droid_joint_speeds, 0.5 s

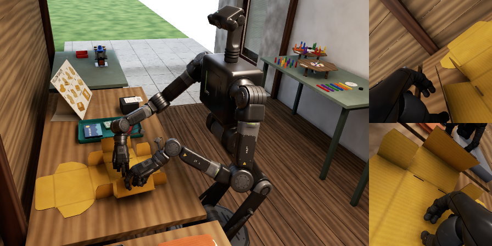R joints 42 15 -51 70 67 -64 -48, 481 -10 817, 0 0 -100, 17 99 0, 19, tips 15 30 123, 24 63 125, 6 65 125, -10 41 64, -21 39 58. L joints 9 21 -21 116 -4 -71 33, 473 197 902, 26 3 -96, -96 -8 -26, 42, tips 28 -17 125, 24 -74 125, 6 -74 125, -10 -40 66, -21 -39 59. Torso joints 373. Base. Camera 655 1137 1728, -33 -81 -48, -94 35 5

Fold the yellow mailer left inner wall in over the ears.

[0.00, 0.00, 0.00, 0.00, 0.00, 0.00, 0.00, 0.76, 0.000, 0.000, 0.000, 0.000, 0.000, 0.000, 0.000, 0.000, 0.000, 0.000, 0.000, 0.004, 0.000, 0.000, 0.000, 0.41, 0.30, -0.15, -0.20, 0.75, 0.23, -0.69, 0.58, -0.023, -0.005, 0.000, 0.000, 0.000, 0.000, 0.000, 0.000, 0.000, 0.000, 0.000, 0.000, 0.000, 0.000, 0.000, 0.000, 0.000, 0.000, 0.000]
